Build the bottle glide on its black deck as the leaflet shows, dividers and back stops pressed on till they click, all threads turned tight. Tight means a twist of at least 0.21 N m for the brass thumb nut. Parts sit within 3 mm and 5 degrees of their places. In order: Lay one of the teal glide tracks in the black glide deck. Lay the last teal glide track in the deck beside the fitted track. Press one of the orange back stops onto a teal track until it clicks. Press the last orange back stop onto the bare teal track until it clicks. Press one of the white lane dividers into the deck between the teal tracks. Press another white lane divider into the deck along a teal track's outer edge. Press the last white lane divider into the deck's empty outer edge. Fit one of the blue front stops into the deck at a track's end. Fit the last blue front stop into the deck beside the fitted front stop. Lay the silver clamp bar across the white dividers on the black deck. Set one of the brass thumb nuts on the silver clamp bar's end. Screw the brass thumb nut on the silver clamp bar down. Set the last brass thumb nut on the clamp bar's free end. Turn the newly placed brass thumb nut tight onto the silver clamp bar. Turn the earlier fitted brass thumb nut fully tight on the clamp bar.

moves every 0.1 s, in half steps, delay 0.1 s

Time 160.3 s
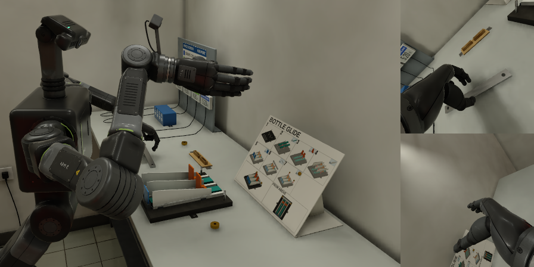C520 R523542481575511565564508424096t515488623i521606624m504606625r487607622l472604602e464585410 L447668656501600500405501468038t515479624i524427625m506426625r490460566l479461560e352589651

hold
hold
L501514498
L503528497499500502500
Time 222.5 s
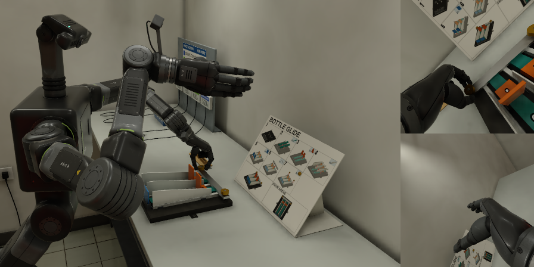C520 R523542481575511565564508424096t515488623i521606624m504606625r487607622l472604602e464585410 L508665604500600500402500479023t515473625i524435625m507436625r490460565l479461559e432596656

L500496500500530500500t503474491i498513496r500500497l501500497
L500498500500554500500i498514496m500512495r500500497l501500497
L500498500498568499500m500511496
L500498497498568499500t500475491r500500497l500500498
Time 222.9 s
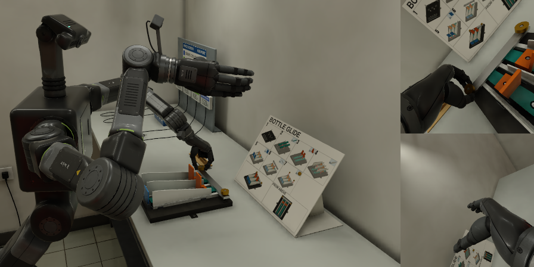C520 R523542481575511565564508424096t515488623i521606624m504606625r487607622l472604602e464585410 L508665605500600501400500498020t517471624i523435625m506438624r490460562l479461556e429595657

L500496497498546499500t498475491i499515495m500509496l500500498
Lt495475491i499517495m500507497r500499497l500500498
Lt492475491l500499498
hold
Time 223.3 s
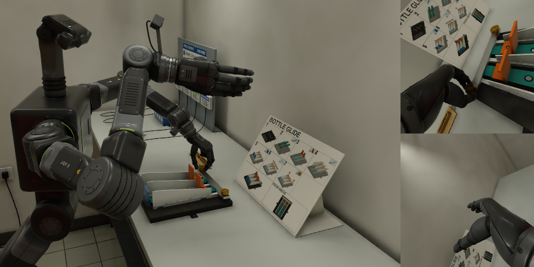C520 R523542482575511565564508424096t515488623i521606624m504606625r487607622l472604602e464585410 L509665605500600499405500530020t522471624i522434626m506440624r490460559l479461553e426594659

Lt491475491r499499498
L498498499500500500500
Li500517494l500499499
hold
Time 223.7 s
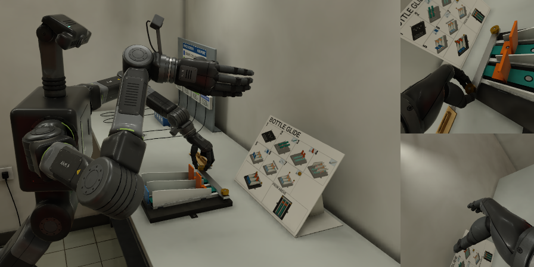C520 R523542482575511565564508424096t515488623i521606624m504606625r487607622l472604602e464585410 L509665605500600499404501529020t520471624i522434626m506440624r490459557l479460552e426594659

Lt491475490r500498499
L498498499500500500500
hold
hold
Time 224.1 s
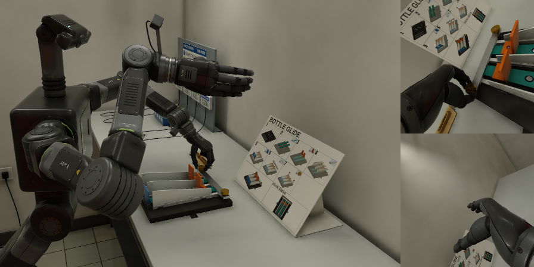C520 R523542482575511565564508424096t515488623i521606624m504606625r487607622l472604602e464585410 L509665605501600500404501528020t517471624i523434626m506440624r490457556l478459551e425594659

hold
Lt495483495i499512497m500504499
Lt499495499i500504499m500501500
Lt500501500i500499500m500499500
Lt500501500i500498500
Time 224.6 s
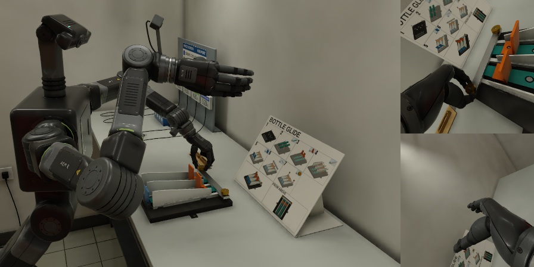C520 R523542481575511565564508424096t515488623i521606624m504606625r487607622l472604602e464585410 L509665605501600500404501528021t516472624i523433626m506439625r490457556l478459551e425594659

Lt500501500i500497500m500498500
Lt500502500i500497500m500497500
Lt499506500i500495500m500491500r500501502l500501502
Lt499508499i500495499m500488500r500502504l500501503
Lt499505500m500491501r500503505
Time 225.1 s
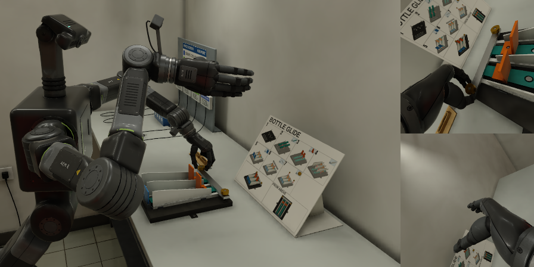C520 R523542481575511565564508424096t515488623i521606624m504606625r487607622l472604602e464585410 L508665605501600500404501529029t516476625i523429626m506435624r490457556l478459551e425594659

Lm500496501r500501506l501501505
Li501500500
Lr500500504l500500503
Ll500500502
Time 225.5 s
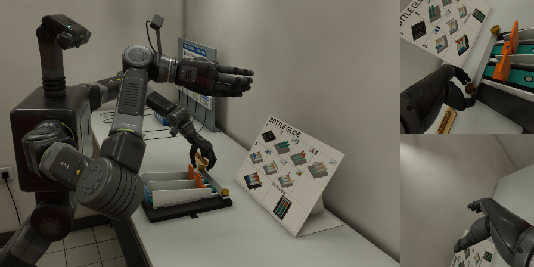C520 R523542481575511565564508424096t515488623i521606624m504606625r487607622l472604602e464585410 L508665605501600500404501529040t515481624i523426625m506426625r490459563l479461557e425594659

Lr500500502l500500502
hold
Li500499500m500499500r500500501
L500496497500502500500t500503500i500497500m500497500
L498494493500504500500
L499484492
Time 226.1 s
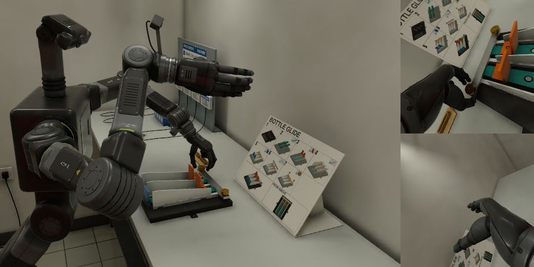C520 R523542481575511565564508424096t515488623i521606624m504606625r487607622l472604602e464585410 L509665605500600500404501529043t515482625i524424625m506424625r490460566l478461559e426594659

L499470492m500499500
L504460483500492500500
L512458468502476501500
L519460450502462501500
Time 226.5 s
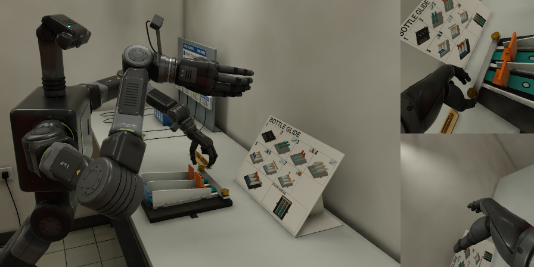C520 R523542481575511565564508424096t515488623i521606624m504606625r487607622l472604602e464585410 L509659602500600500404500526046t515484624i524423625m506423625r490460566l478461559e426592658

L522464440502452501500
L523466436500446500500e577488456
L522468437500442500500e586484442
L522474437501442498500e588486433
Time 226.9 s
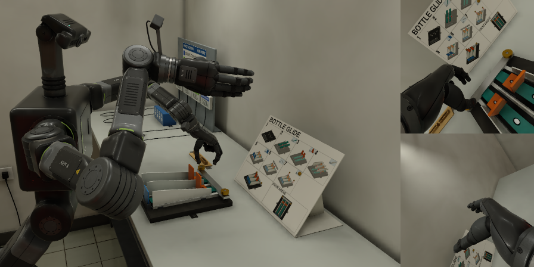C520 R523542481575511565564508424096t515488623i521606624m504606625r487607622l472604602e464585410 L514652590500600500400500492046t515484624i524423625m506423625r490460566l478461559e439591652

L522480437501442498500e588494425
L523482436500442500500e585490412
L522490437500442500500
L522496434500442500500
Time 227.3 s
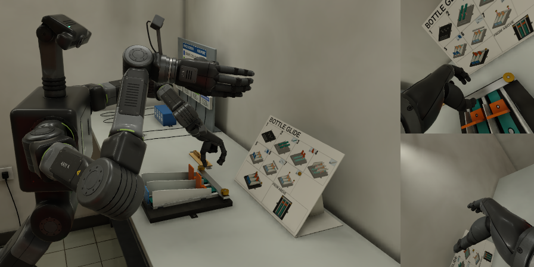C520 R524542481575511565564508424096t515488623i521606624m504606625r487607622l472604602e464585410 L519648577500600500412500452046t515484624i524423625m506423625r490460566l478461559e457588637

L522504434500442500500
L523506436500444500500
L522510437500448500500
L519516440500452500500
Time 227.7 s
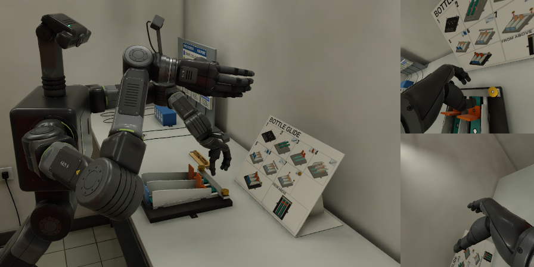C520 R524543481575511565564508424096t515488623i521606624m504606625r487607622l472604602e464585410 L524649563500600500439500421046t515484624i524423625m506423625r490460566l478461559e471591616

L516520451500460500500e526518411
L510524464500472500500
L507528480501486498500
L502522491
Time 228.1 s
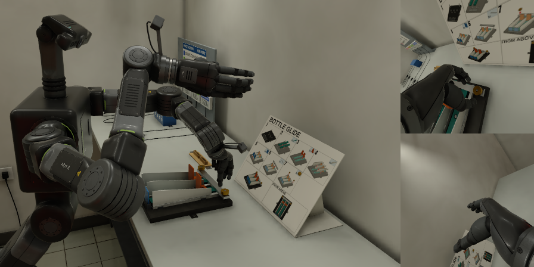C520 R524543481575511565564508424096t515488623i521606624m504606625r487607622l472604602e464585410 L528654553499600500460500408046t515484624i524423625m506423625r490460566l478461559e476595598

hold
hold
hold
hold
hold
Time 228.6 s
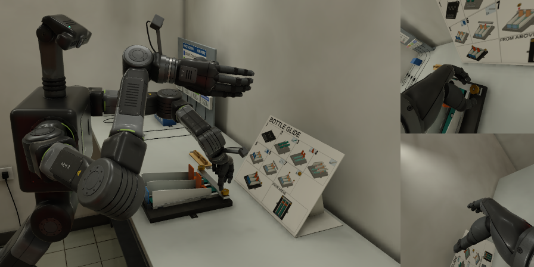C520 R523542481575511565564508424096t515488623i521606624m504606625r487607622l472604602e464585410 L528656553500600501461501408046t515484624i524423625m506423625r490460566l478461559e477597595

hold
L497498503
L496498505
hold
hold
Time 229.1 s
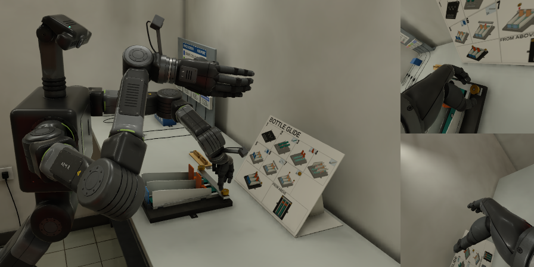C520 R524543481575511565564508424096t515488623i521606624m504606625r487607622l472604602e464585410 L528656553500600501461501408046t515484624i524423625m506423625r490460566l478461559e477597595

L499498502
hold
L499500502t500496500i500503500m500504500
L502514507498500499500t500495499i500502500m500502499
L504526511t500487498i499506499m500506498r500500498l501500498
L502530510498500499500t500498500i500501500m500502500r500501500l501500500
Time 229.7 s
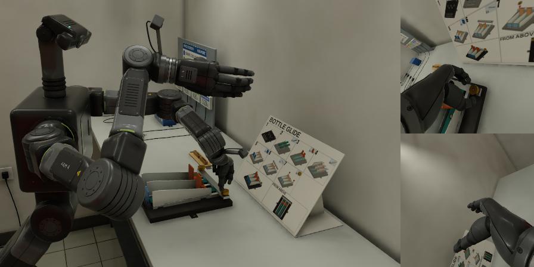C520 R523543481575511565564508424096t515488623i521606624m504606625r487607622l472604602e464585410 L528659554500600500461500408040t515480624i524425625m506426625r490460566l478461559e476598596

L499526504t500491498i499505499m500506499r500500498l500500499
L499522502t500505501i500499501m500499501r500500501l500500501
L499516502t500500501i500502501m500501501l500500501
L499508502t500505501i500503501m500503501
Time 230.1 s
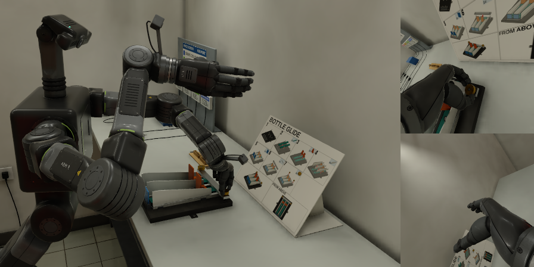C520 R523543481575511565564508424096t515488623i521606624m504606625r487607622l472604602e464585410 L529664554500600500461500408032t515475624i523428625m506429625r490460565l479461559e476601596

Li500505500
Lt500502500i500506500m500505500
Li500506500m500505500
Li500506500m500505500
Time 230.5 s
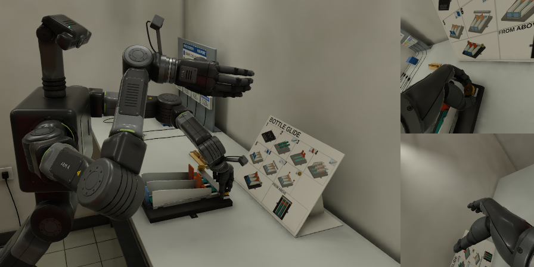C520 R523542481575511565564508424096t515488623i521606624m504606625r487607622l472604602e464585410 L529665554500600500461500408030t515478624i523434626m506433625r490460566l479461559e476602596

Li500502499m500505500
Lt500498500i500503499m500501500
Lt500491499i499506499m500503499r500500499l500500499
Lt501483496i499510497m499506497r500500497l500500497
Lt502476493i498514495m499511495l501500497
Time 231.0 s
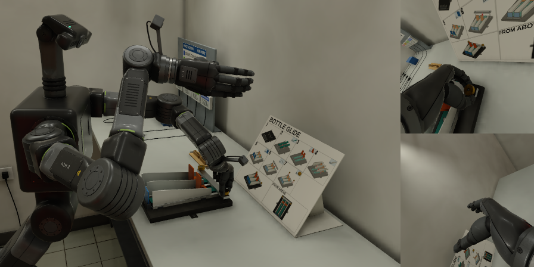C520 R524543481575511565564508424096t515488623i521606624m504606625r487607622l472604602e464585410 L529665555500600500461500408024t515475624i524436626m506436625r490460566l479461559e476602596

Li498514495r500500497
L497498500499508502500t503477493i498516495m500512495r500500497l501499498
L497498500499536502500t503478493l501500498e496486526
L497498500498564499500m500511496r500500497l500500498
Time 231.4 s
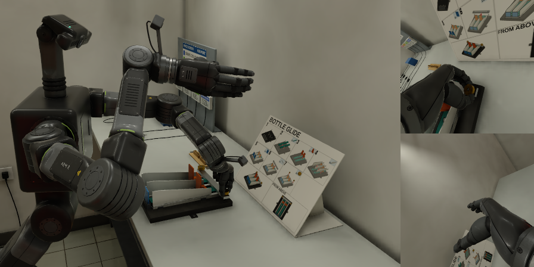C520 R524543481575511565564508424096t515488623i521606624m504606625r487607622l472604602e464585410 L529665555500600500457500410020t515473624i525437626m506438624r490460562l479460556e476602596

L497498500498578499500r500500497l500500498
L497498500498574499500e485482561
L497498500500548500500r500499497l500499498
hold
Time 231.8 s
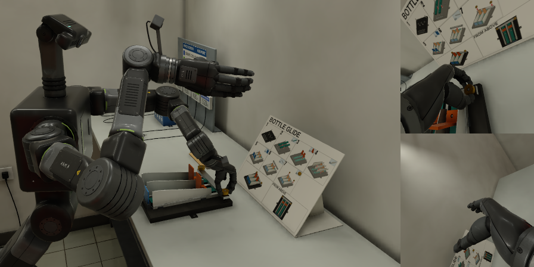C520 R523543481575511565564508424096t515488623i521606624m504606625r487607622l472604602e464585410 L529665555500600500419500441020t515473624i525437626m506438625r490460559l479460553e473598608

hold
Lr500499499l500499499
hold
L497498500500520500500
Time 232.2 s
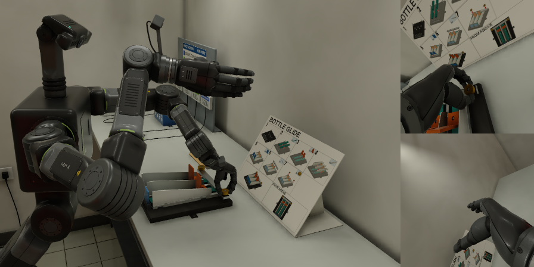C520 R524543481575511565564508424096t515488623i521606624m504606625r487607622l472604602e464585410 L529665555500600500417500444020t515473624i525437626m506438625r490459557l478459552e473597610

L497498500500550500500i496516494r499499499
L497498500498572499500e476488559
L497498500498578499500
L497498500500580500500
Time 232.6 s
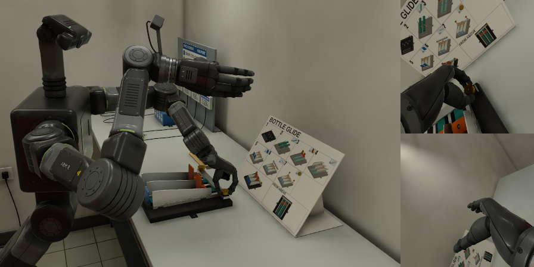C520 R524543481575511565564508424096t515488623i521606624m504606625r487607622l472604602e464585410 L529665555500600500403500477020t515473624i524437626m506438625r490458556l478459551e470596616

L497498500500582500500e475488545
L497498500498560499500
L496498502498528499500
hold
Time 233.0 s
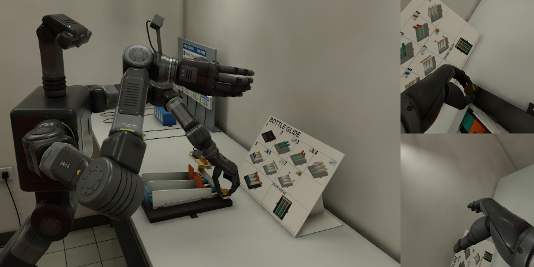C520 R523542481575511565564508424096t515488623i521606624m504606625r487607622l472604602e464585410 L529665555501600500403501524021t516473624i523437626m506439625r490458556l478459551e466593625

L497498500499502502500
hold
hold
L496498502500532500500
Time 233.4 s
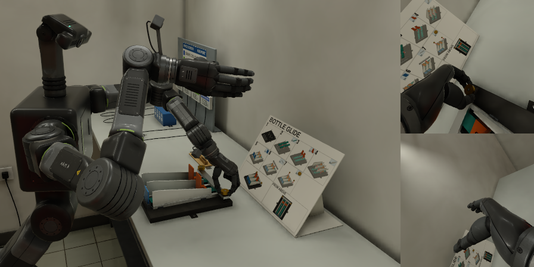C520 R524543481575511565564508424096t515488623i521606624m504606625r487607622l472604602e464585410 L529665555500600499403500525021t516473624i523437626m506439625r490458556l478459551e465594626

L494498500502562501500
L496498502500570500500e495476509
L496498502498566499500t500478493i498517494r500499500
L497498500498562499500
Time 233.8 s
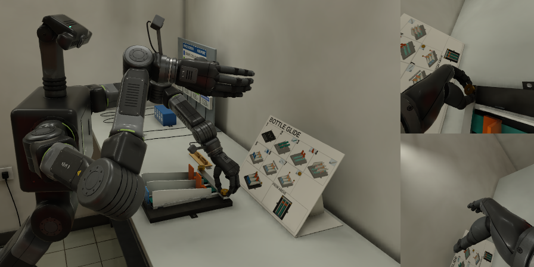C520 R524543481575511565564508424096t515488623i521606624m504606625r487607622l472604602e464585410 L529665554500600500420500560020t516473624i524437626m506439625r490458556l478459551e464591628

L497498500500562500500e500546500
L499498502500562500500e498570496
L497498503498550499500t499485496i498512496m500506498r500499499l500499499
L497498503498528499500
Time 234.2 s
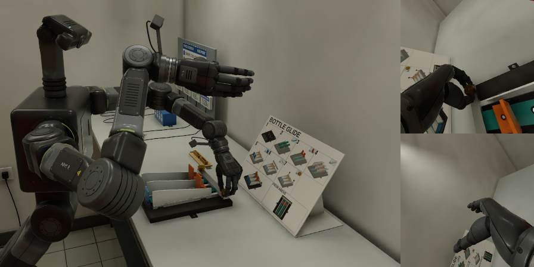C520 R523542481575511565564508424096t515488623i521606624m504606625r487607622l472604602e464585410 L529665554500600500452500588020t516473624i524437626m506439625r490457556l478458551e464598628

Lt499483495i497513496m500507497
Lt500481494i497514495m500508496
L497498503t501478493i497516495m499509496
L497498503500506500500t501477492i498516494m499510495
L497498503500534500500
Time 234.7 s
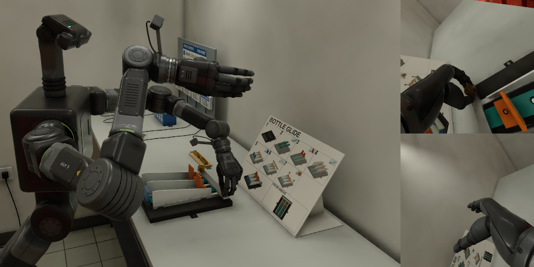C520 R523543481575511565564508424096t515488623i521606624m504606625r487607622l472604602e464585410 L529665554500600499459501591021t515473624i524437626m506438625r490456555l478458550e464602627

L499498502500566500500t501478493
L499498502500584500500
L499498502498588499500
L497498503498560499500t499478493i497518494m500509497
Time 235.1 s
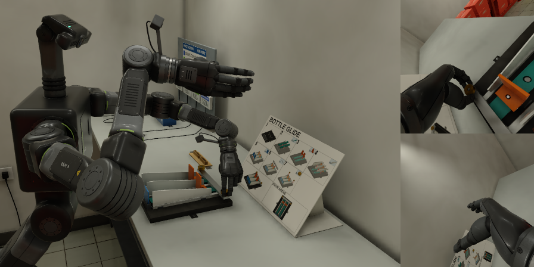C520 R524543481575511565564508424096t515488623i521606624m504606625r487607622l472604602e464585410 L529665554499600499504501600021t517473624i524436626m506439624r490456555l478458550e469607615

hold
L497498503
hold
hold
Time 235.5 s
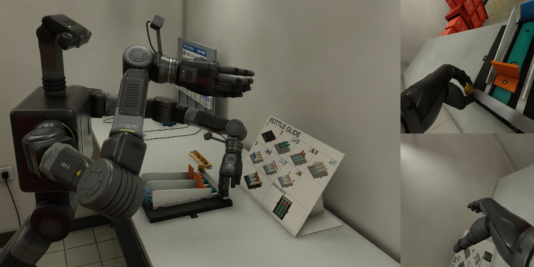C520 R523543481575511565564508424096t515488623i521606624m504606625r487607622l472604602e464585410 L529665554500600499522501597020t515473624i525437626m506439625r490456555l478458550e471608612

hold
L497496503t500487497i498509497m500506498
Lt500499500i500501500m500501500
Lt500501500i500499500m500499500
L497496503501494498500t500501500i500498500m500498500
L497496503501462498500t500502500i500498500m500498500e487490539
